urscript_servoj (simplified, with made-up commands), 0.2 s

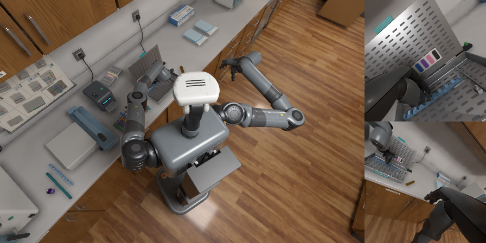R joints -62 62 61 136 83 -60 8, 345 -496 247, 0 0 -100, 100 0 0, 96, tips 17 -13 122, 29 106 123, 6 107 125, -18 107 121. L joints 83 -4 -88 31 -130 64 -92, 660 -121 45, 9 2 -100, -93 -36 -9, 0, tips 17 -41 124, 24 -54 125, 6 -52 125, -13 -40 66. Torso joints 756. Base. Camera -150 187 1121, 36 -26 -90, -52 -85 4
right: servoj([-1.0761, 1.0810, 1.0595, 2.3771, 1.4438, -1.0476, 0.1384])
right: rq_move(0)
right: set_thumb([0.017, -0.013, 0.122])
right: set_index([0.029, 0.106, 0.123])
right: set_middle([0.006, 0.107, 0.125])
right: set_ring([-0.018, 0.107, 0.121])
left: servoj([1.4442, -0.0647, -1.5410, 0.5332, -2.2757, 1.1207, -1.6040])
left: rq_move(255)
left: set_thumb([0.017, -0.041, 0.124])
left: set_index([0.024, -0.054, 0.125])
left: set_middle([0.006, -0.052, 0.125])
left: set_ring([-0.013, -0.040, 0.066])
set_torso([0.756])
set_base([0.000, 0.000, 0.0000])

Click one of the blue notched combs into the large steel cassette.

right: servoj([-1.0750, 1.0826, 1.0584, 2.3743, 1.4454, -1.0471, 0.1372])
left: servoj([1.4100, -0.0970, -1.5070, 0.4796, -2.3309, 1.0966, -1.6144])
left: set_thumb([0.017, -0.049, 0.121])
left: set_index([0.024, -0.050, 0.124])
left: set_middle([0.006, -0.048, 0.123])
left: set_ring([-0.014, -0.041, 0.066])
set_base([0.000, 0.000, 0.0003])
